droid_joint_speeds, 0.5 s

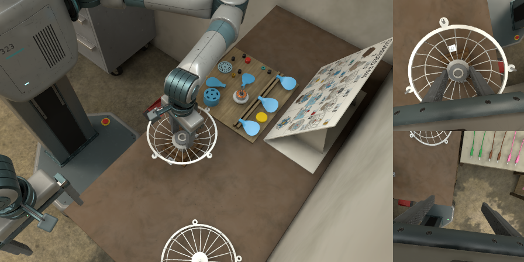R joints 103 52 -82 118 -74 102 -112, 508 -269 237, 0 0 -100, 0 -100 0, 128. L joints 86 36 -85 116 88 -94 161, 529 143 82, -1 0 -100, -99 16 1, 58. Torso joints 653. Base. Camera 841 -210 952, -29 40 -87, 78 63 3

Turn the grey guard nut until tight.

[0.00, 0.00, 0.00, 0.00, 0.00, 0.00, 0.00, 0.00, 0.00, -0.01, 0.00, -0.01, 0.01, 0.00, -0.22, 0.71, 0.000, 0.000, 0.000, 0.000]
